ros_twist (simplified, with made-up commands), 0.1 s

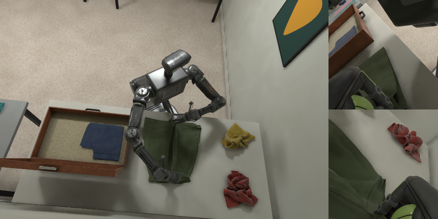R 622 -307 81, 0 -1 -100, 58 82 -1, 0, tips 15 37 125, 21 51 126, 1 50 126, -13 47 121, -27 49 110. L 285 -66 81, -1 0 -100, 59 81 -1, 0, tips 8 -48 119, 21 -46 124, 4 -62 124, -12 -49 122, -27 -50 109. Base. Camera 678 -575 1516, -33 30 -90, 52 85 10

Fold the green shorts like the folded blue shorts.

right_twist: {linear: {x: 0.001, y: -0.002, z: -0.014}, angular: {x: 0.00, y: 0.00, z: 0.00}}
right_gripper: {position: 0.000}
right_thumb: {thumb_x: 0.000, thumb_y: 0.000, thumb_z: 0.000}
right_index: {index_x: 0.000, index_y: 0.000, index_z: 0.000}
right_middle: {middle_x: 0.000, middle_y: 0.000, middle_z: 0.000}
right_ring: {ring_x: 0.000, ring_y: 0.000, ring_z: 0.000}
right_little: {little_x: 0.000, little_y: 0.000, little_z: 0.000}
left_twist: {linear: {x: 0.008, y: 0.006, z: -0.021}, angular: {x: 0.00, y: 0.00, z: 0.00}}
left_gripper: {position: 0.000}
left_thumb: {thumb_x: 0.000, thumb_y: 0.000, thumb_z: 0.000}
left_index: {index_x: 0.000, index_y: 0.000, index_z: 0.000}
left_middle: {middle_x: 0.000, middle_y: 0.000, middle_z: 0.000}
left_ring: {ring_x: 0.000, ring_y: 0.000, ring_z: 0.000}
left_little: {little_x: 0.000, little_y: 0.000, little_z: 0.000}
cmd_vel: {linear: {x: 0.000, y: 0.000}, angular: {z: 0.00}}
